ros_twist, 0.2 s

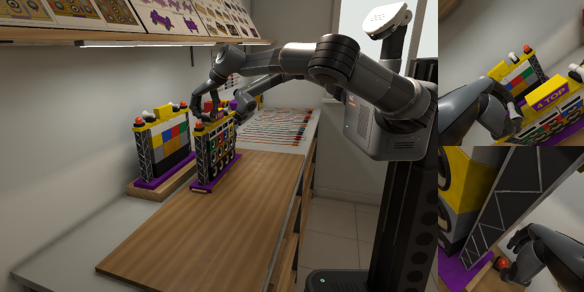R 608 -303 71, 0 0 -100, 99 -11 0, 41, tips 17 18 124, 26 75 125, 6 76 125, -15 76 121. L 662 -12 289, 0 -1 -100, -95 32 0, 34, tips 17 -21 124, 26 -73 125, 6 -70 124, -14 -66 121. Base. Camera 544 947 508, 8 -94 -34, -100 -7 -5

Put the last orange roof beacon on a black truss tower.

right_twist: {linear: {x: -0.002, y: 0.002, z: -0.074}, angular: {x: 0.00, y: 0.00, z: 0.03}}
right_gripper: {position: 0.041}
right_thumb: {thumb_x: 0.000, thumb_y: 0.000, thumb_z: 0.000}
right_index: {index_x: 0.000, index_y: 0.000, index_z: 0.000}
right_middle: {middle_x: 0.000, middle_y: 0.000, middle_z: 0.000}
right_ring: {ring_x: 0.000, ring_y: 0.000, ring_z: 0.000}
left_twist: {linear: {x: -0.007, y: 0.003, z: -0.013}, angular: {x: -0.10, y: 0.04, z: 0.07}}
left_gripper: {position: 0.019}
left_thumb: {thumb_x: 0.000, thumb_y: 0.000, thumb_z: 0.000}
left_index: {index_x: 0.000, index_y: 0.000, index_z: 0.000}
left_middle: {middle_x: 0.000, middle_y: 0.000, middle_z: 0.000}
left_ring: {ring_x: 0.000, ring_y: 0.000, ring_z: 0.000}
cmd_vel: {linear: {x: 0.000, y: 0.000}, angular: {z: 0.00}}
